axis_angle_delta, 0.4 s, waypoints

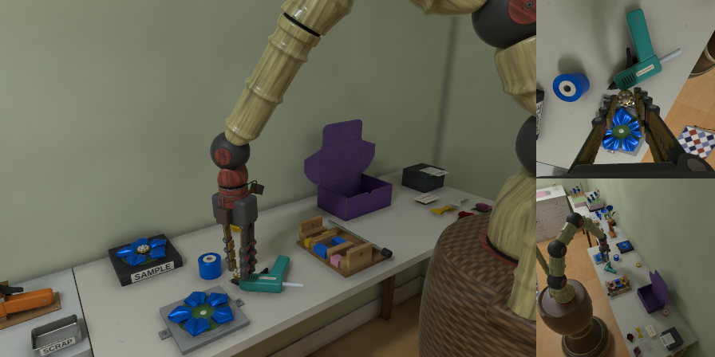R 485 352 79, 0 -2 -100, -93 -36 0, 32. Base. Camera -166 703 564, 78 -52 -35, -57 -82 -3

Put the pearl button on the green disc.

position: -2.4 9.8 -0.4; rotation: 0.03 0.05 1.00 11.8; gripper: 2.9
base: 0.0 0.0 0.0
